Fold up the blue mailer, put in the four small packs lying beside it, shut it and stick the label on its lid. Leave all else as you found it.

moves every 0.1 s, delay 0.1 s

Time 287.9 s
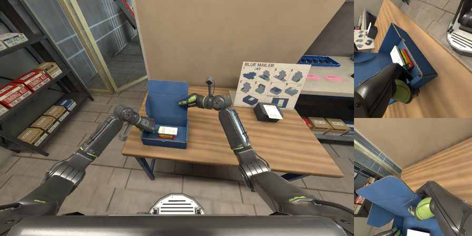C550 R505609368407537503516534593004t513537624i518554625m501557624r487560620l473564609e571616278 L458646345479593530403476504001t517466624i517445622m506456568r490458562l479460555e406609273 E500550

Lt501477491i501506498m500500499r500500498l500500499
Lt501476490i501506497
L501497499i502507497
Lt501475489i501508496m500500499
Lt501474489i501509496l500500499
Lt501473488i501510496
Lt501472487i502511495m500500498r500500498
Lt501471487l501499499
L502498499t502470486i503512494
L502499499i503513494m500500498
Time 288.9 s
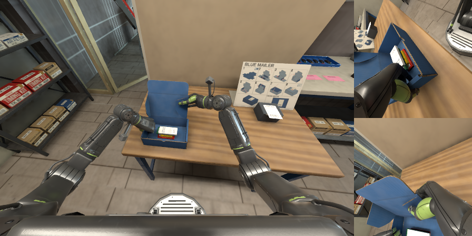C550 R505609368407537503516534593004t513537624i518554625m501557624r487560620l473564609e571616278 L458646345478593530403476504000t517465624i517447622m506455566r490456561l479459553e406609273 E500550

Rt507533483r500499500 L502501499t502471486i502513494r500500498l500500499
L502503498t501473488i500510495m500500498
L501505499t500475489i499509496m500500498r500500498l500499499
L501506499t500476490i500507497l500499499
L501507500i501506498m500501498
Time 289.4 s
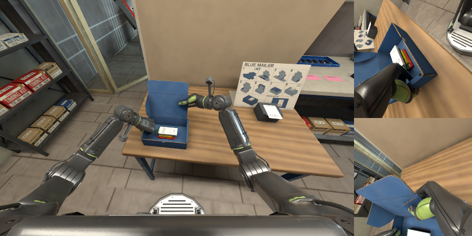C550 R505609368407537503516534593004t513537624i518555625m501557624r486560620l473564609e571616278 L458647345479593530403477504000t517465624i517447622m506454564r489455560l478458551e406610273 E500550

L501508499t501477490i501505498
L501509499t501477491r500501499
L501511499
L501511499t501477491i500503499r500501499
L500512499t501478492i501507497r500501499
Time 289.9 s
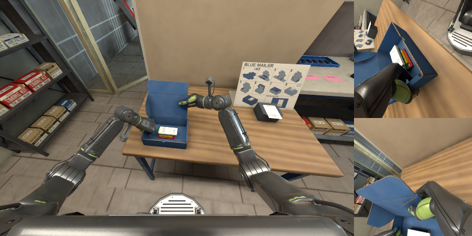C550 R505609369407537503516534593004t513537624i518555625m501557624r486560620l473564609e570616279 L458648346479593531403477503000t517466624i517448621m506455563r489455558l478458551e406610273 E500550

Lr500501499
Lt501478492r500501499
Li501506498
Lr500501499
R500503502496500500500 L500509498
R501505510488500501500 L500507498
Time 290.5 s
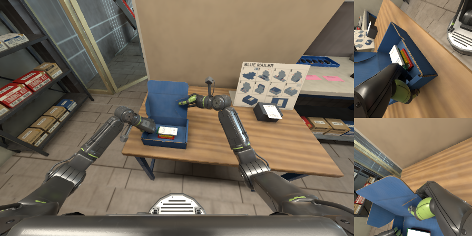C550 R505609369407536502516535592004t513537624i518554625m501557624r486560620l473564609e570615280 L458648346479593531403477504000t516467624i517449620m506455563r489455557l478458551e406610273 E500550

R502508517480500502500e501479526 L500505499497500500500
R503512520476500502500e501472531 L500503500494499500500
R503514520475501502500e496471530 L500502500491499500500
R503514517476501502500e495470529 L500502501488500500500
R503513514479500501500e493472524 L500503501486500501500r500501499
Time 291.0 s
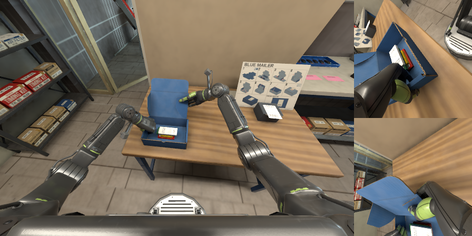C550 R506614378405529489513569571004t513537624i518554625m501556624r486560620l473564609e569602294 L458648346478595520403476506000t516467624i517449621m506455563r490455557l478458551e408608277 E500550

R503511509484500501500e491479518 L500503501487499501500
R502508504489501500500 L500503500490499500500
R501504501
hold
hold
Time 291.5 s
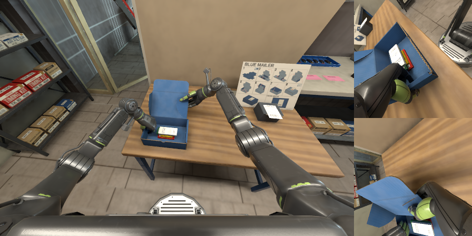C550 R506617381405526484512580559004t513537624i518554625m501556624r486560620l473564609e566595299 L458648345476597508404475509001t516467624i517449621m506455563r490456556l478458551e412606282 E500550

R500494491510500498500t505529487i502486494m504486492 L499503499498499499500
R498488482521500497500t502513496i501494498m502494498
R497485476526500497500t500499500i499501500m500501500r500501500l500501500
R497487475526499497500t499497500i498503500m499503500r500503500l500503500
R501493481517499498500t499496500i499505500m498505500r500505500l500505500
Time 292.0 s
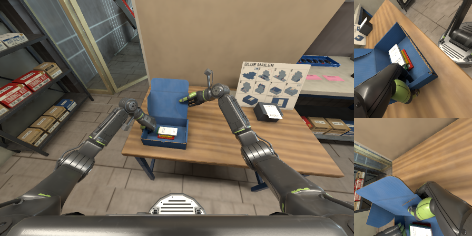C550 R505611373406534495515554583008t513534624i519556625m501558624r486561620l473565609e574607287 L458648346476597508404475509001t516467624i517449621m506455563r490456556l478458551e412606282 E500550

R507497489507500499500t500487500i499515500m499510500r500512501l500513501
R514498494t502483499i501519499m501519500l500513501
R521498493t503484499i502515500m502517500l500507500
R527499491t503489499i502506501m501508501r501504500 L499503498
R532499490t501499500m502499501
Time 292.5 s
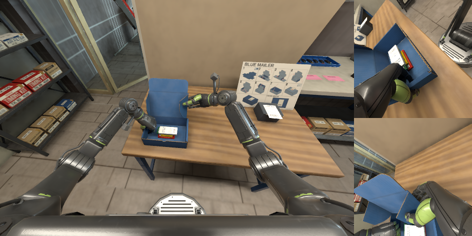C550 R514611369407536497516549586047t515515623i520575625m502578624r487573621l473577609e581609281 L458648346476597508404475509000t516467624i517448621m506455563r490456556l478458551e412606282 E500550

R536499491t500504501r501502500
R536497488501499499500m502498500
R528492472508497490500i501500500
R516486455515496481500
R504486450517495477500
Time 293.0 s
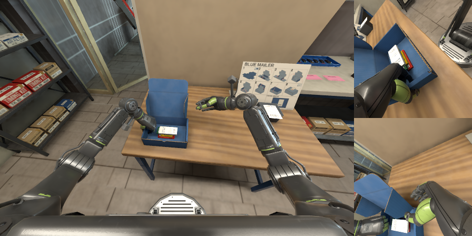C550 R530608356413549500520536591041t515519624i521575626m504575625r487575621l473577609e596609269 L458648345476597508404475509000t516467624i517448621m506455563r490456556l478458551e412606282 E500550

R494490454518494476500
R480494461518494475500
R467498466519494475500
R458500470519493475500
R454501472519494476500
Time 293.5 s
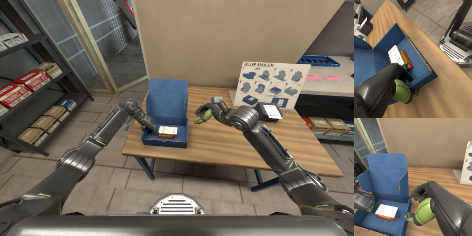C550 R522607338440579513518497598041t515519624i521575626m504575625r487575621l473577609e599609265 L458648346476597508404475509000t516467624i517448621m506455563r490456556l478458551e412606283 E500550

R451502476517495478500
R449504480515495481500
R447505484513496484500
R445506485511497485500e447505519
R443506486511497486500e446501518
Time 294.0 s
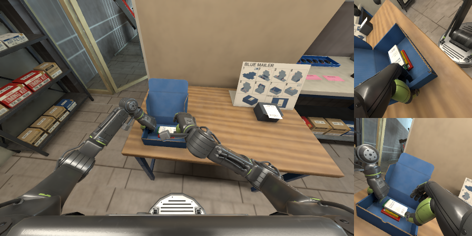C550 R493611327472589535502464593041t515519624i521575626m504575625r487575621l473577609e571616277 L459648346476597508404475509000t516467624i517448621m506455563r490456556l478458551e412606283 E500550

R446505487510497487500e449499513
R467503491506498492500
Li501507497
hold
R502499500
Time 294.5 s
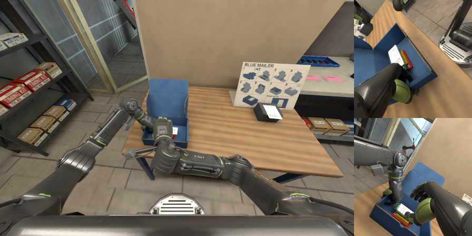C550 R478613324482589543494455589041t515519624i521575626m504575625r488575621l473577609e557616281 L459648346476597508404475509000t516467624i517448621m506455563r490456556l478458551e412606283 E500550

Rt500501500
Rt515506500i500510500m500505502r500501500
Rt540527493i502533495m500521503r499513502l498504500
Rt551548477i504553484m500555495r497538498l494516497
Rt537563461i505552476m500568479r496556486l491528491
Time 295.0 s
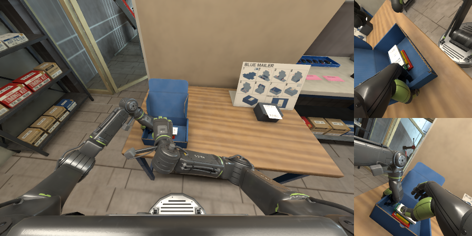C550 R478613324482589543494456589046t554541619i523606622m504598629r486590623l471582609e557616281 L459648346476597508404475509000t516467624i517448621m506455563r490456556l478458551e412606283 E500550

Rt502564454i503534480m501553475r496553476l490535482
Rt488541470r498533479l493529481
Rt491516488i500507493m500504497r499510492l498512491
Rt499498502i497493507m500490508r500498502l499504496
Rt498485510i491464523m499451522r501476515l500493506
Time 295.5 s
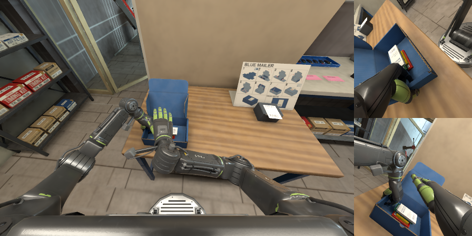C550 R478613324482589543494456589029t561601576i526640601m504650606r483641602l462618590e557616281 L459648346476597508404475509000t516467624i517448621m506455563r490456556l478458551e412606283 E500550

Rt487472513i490432526m500410501r504428513l505461514
Rt474461508i495422514m501411467r507406477l513428496
Rt466459496i499448502m503443452r506428452l515431466
Rt475471492i501478497r504469455
Rt485483493i500496499m501496488r501495480l504490471
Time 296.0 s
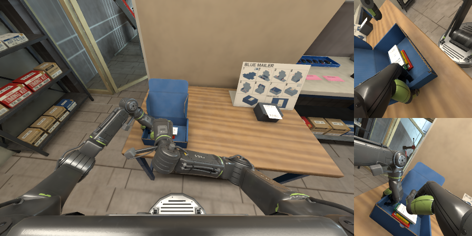C550 R478613324482589543494456589000t532557586i517553626m506545584r490542580l472540578e557616281 L459648346476597508404475509000t516467624i517448621m506455563r490456556l478458551e412606283 E500550

Rt494494498m500499494r500499493l504500490
R499501500500499500500t497496498i500498499m500500496r500500495
R488510502499496502500i500495499l501501498
R476519504498492503500
R471522505498491504500i501496499
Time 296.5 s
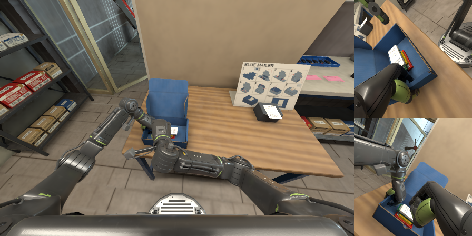C550 R472617325478589540490457590000t521544580i517549625m506543575r490540566l478539560e556617280 L459648346476597508404475509000t516467624i517448621m506455563r490456556l478458551e412606283 E500550

R472521506498491504500i500498500e495500501
R475519506499493503500i500499500e493499502
R478517506499496502500i500501500e490499501
R480515505e487500500
R484513505e488500499 Lt502479492
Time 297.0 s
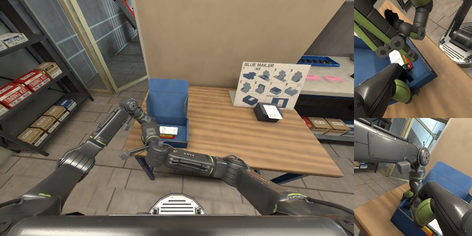C550 R460627328470589535483459589000t521544580i517547624m506543575r490540566l477539559e553616280 L459648346476597508404475509000t516467624i517448621m506455563r490456556l478458551e412606283 E500550

R491507503i500499500
R497502500i500500501
Ri500499500
hold
R501499500
R500501504i500501500
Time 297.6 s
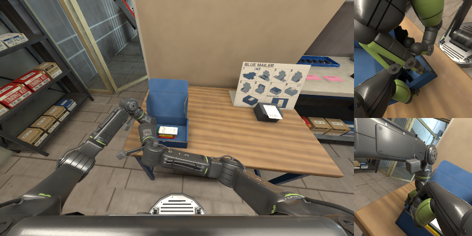C550 R456630330470589535483458589000t521544580i517547624m506543575r490540566l477539559e549617280 L459648346476597508404475509000t516467624i517448621m506455563r490456556l478458551e412606283 E500550

R499504507
R499505504
R501504501i500502501
R501503499i500502501
R501502499
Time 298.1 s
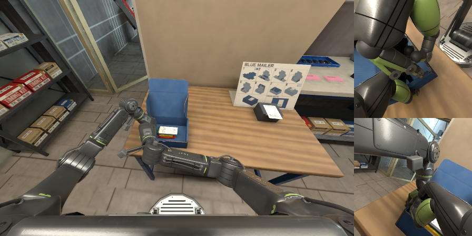C550 R455632332470589535483459589000t521544580i518546624m506543575r490540566l477539559e549616280 L459648346476597508404475509000t516467624i517448621m506455563r490456556l478458551e412606283 E500550

Ri499502500
hold
hold
R502502499
R502505499i499503501
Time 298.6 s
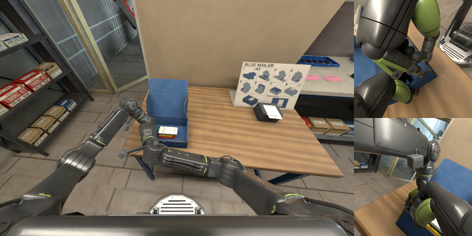C550 R455632332470588536483458589000t521544580i517546624m506543575r490540566l477539559e549617279 L459648346476597508404475509000t516467624i517448621m506455563r490456556l478458551e412606283 E500550

R502506499i499502501
R502507499i499503501
R502508500i499503501
R502509500
hold
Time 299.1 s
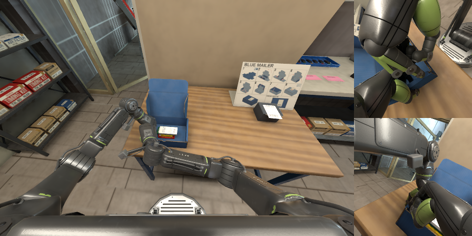C550 R455633332469588536483457589000t521544580i517548625m506543575r490540566l477539559e549617279 L459648346476597507404475509000t516467624i517448621m506455563r490455557l478458551e412606283 E500550

hold
hold
Lt502483494i501504498
Lt501486496i500502500
L499502498t501488496i500500501
Lt501489497i500499500
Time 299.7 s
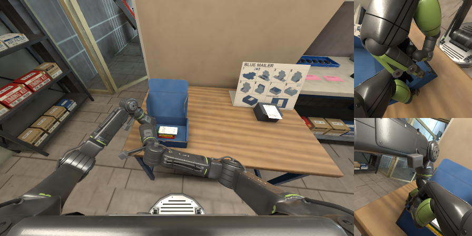C550 R455633332469588536483457589000t521544580i517548625m506543575r490540566l477539559e550617279 L459648346476597507404475509001t516468624i517447622m506455563r490455557l478458551e412606283 E500550

Ri500501500 Lt501490497i500499500
Lt501491498i500499500
hold
Lt501492498i500499500
Ri500499500 Lt500490497i499496501
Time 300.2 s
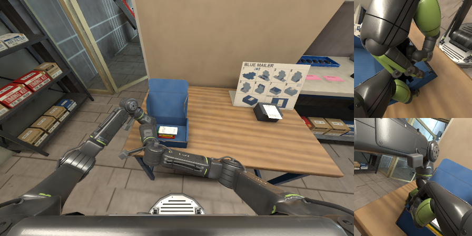C550 R455633332469588536483457589000t521544580i517549624m506543575r490540566l477539559e550617279 L459648346476597507404475509003t516468624i517446622m506455563r490455557l478458551e412606283 E500550

Lt500491497
Ri500499500 Lt500490497i499498501
R500508500i500501500 Lt502479493i502510497m500500502r500502501l500501501
R499509499 Lt503467486i504522490
R498509499 Lt505463482i505524487m500500501r500502500
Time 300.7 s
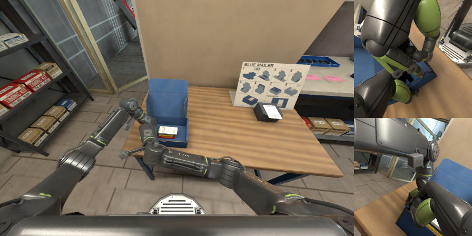C550 R455633332469588536483457589000t521544580i517547624m506543575r490540566l477539559e549617279 L458648346476597507404475509000t515466624i518447622m506455564r489456557l478459551e412606283 E500550

R499509499i499501500 Lt505462481i504523487m500500499
R499510499 Lr500501499l501499499
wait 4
Lt503474490i503515493r500501499
Ri499502501 Lt501494498i501504498r500501500
Lt500502500i500499500r500500501
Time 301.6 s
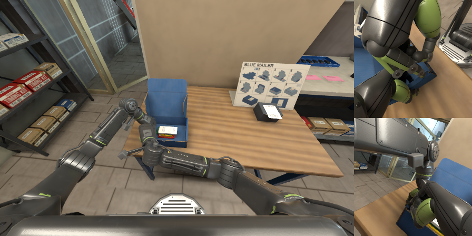C550 R455633332469588537483457589000t521544580i517547624m506543575r490540566l477539559e549617279 L458648346476597507403476509000t515467624i517448622m506455563r489456557l478458551e412606283 E500550

Lt500503500i500496500r500500501
Ri499503501 L500502499t500503500i500495501r500499500
R499510499
Li500499500
Li500502500
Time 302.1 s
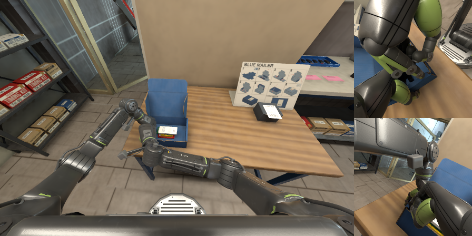C550 R455633332469588537483457589000t521544580i517549625m506543575r490540566l477539559e548617279 L458649346477597506403476509007t515471624i517444622m506455563r489455557l478458551e412606283 E500550

Lr500501500
Li500502500
L500499500t501501499
hold
Ri500501500 L501498500
L501497500t499502501i499496501m500500502r500502502l500501501
L501498500t499501501i499494502r500502504
Ri499503501 L501499500l500501501
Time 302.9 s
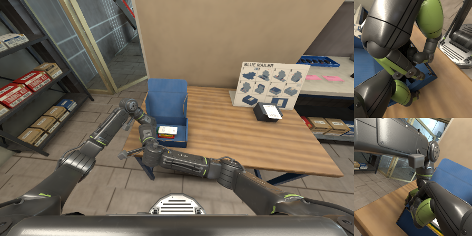C550 R455633332469588537483457589000t521544580i517549625m506543575r490540566l477539559e548617279 L459648346476597506403476509010t515473624i517442623m506455564r490458559l478459551e412606283 E500550

Ri499504501 Li499495501m500502504r500501504l501501505
Ri499503501 Lm500502504l501501505
Ri500501500
Ri500498500 Lt500499500m500500502
Lm500500502
Ri499502501
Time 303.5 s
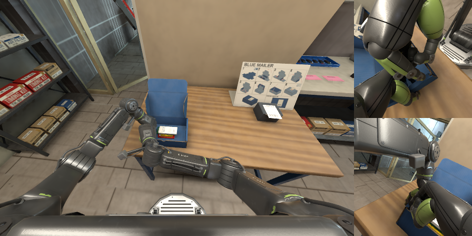C550 R455633332469588537483457589000t521544580i517549625m506543575r490540566l477539559e549617279 L459648346477597506403476509012t515474624i516437624m507457570r490459563l479460557e412606283 E500550

Ri500499500 Lm500499501
Ri500498499 Lt500498500m500499501
hold
hold
R500507500i500499500
R500503501i500501500
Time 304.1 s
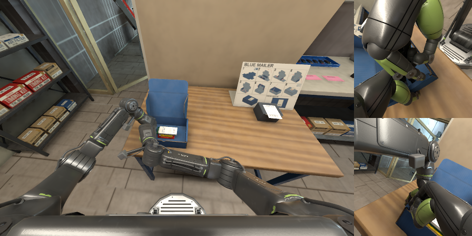C550 R455633332469588537483457589000t521544580i517549625m506543575r490540566l477539559e549617279 L459648346477597506403476509012t515473624i516437624m507456571r490459563l479460557e412606283 E500550

R500499501i500499500 L500500500
R501495500i500498499e501497505
R502491499
R503489499i500501500
R503492499 Lt500500499
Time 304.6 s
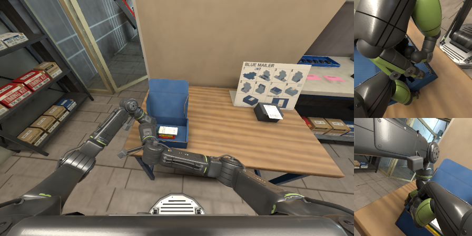C550 R456631331470589535483459589000t521544580i518546624m506543575r490540566l477539559e549616280 L459648345477597506403476509011t515472624i516437624m507456571r490459563l479460557e413606282 E500550

R502496499i500500501
Ri500499500
Ri500500501
R503497499
R516491496501499500500 Lt500500501
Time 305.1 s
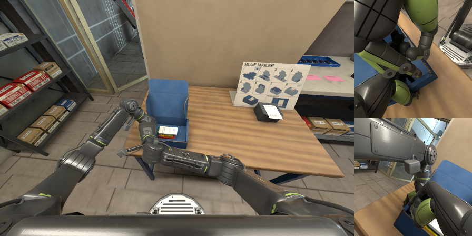C550 R456629331470589535483459589000t521544580i518546624m506543575r490540566l477539559e550616280 L459648345477597506403476509011t515473624i516437624m507456571r490459563l479460557e413606282 E500550

R532485494501497499500i500499500
R543487496501491497500e548492507 Lr500500501
R547491501501484495500e561482511 Li500499501m500500502l500500501
R550494504501480493500i500501500e569473510 Lr500501501
R551494504502478493500e571465507
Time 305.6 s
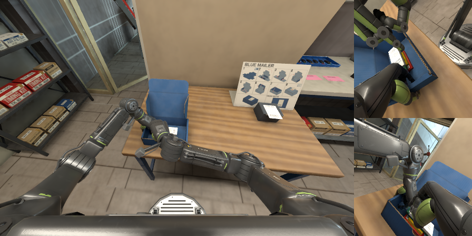C550 R475624330469590532465458584000t521544580i517546624m506543575r490540566l477539559e577610283 L459648345477597506403476509012t515473625i516436625m507456572r490459564l479460557e413606282 E500550

R552496502502477493500e570458502
R553499500501478493500i500502501e566452496
R552502499501478494500i500502501
R548506498501480495500
R540511498500485497500i499501500 L500499499t500499499
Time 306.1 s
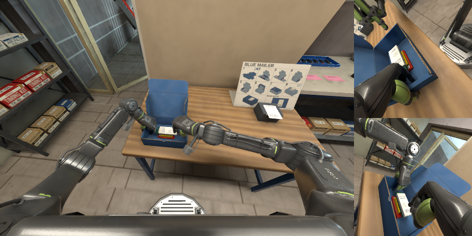C550 R502624330470593523430462560000t521544580i518547624m506543575r490540566l477539559e609585280 L459648345477597506403476509012t515473625i516435625m507456573r490459564l478460557e412606282 E500550

R529514499500491499500
R516510499500496499500
hold
R500499499500499500500i500502501
R499499499
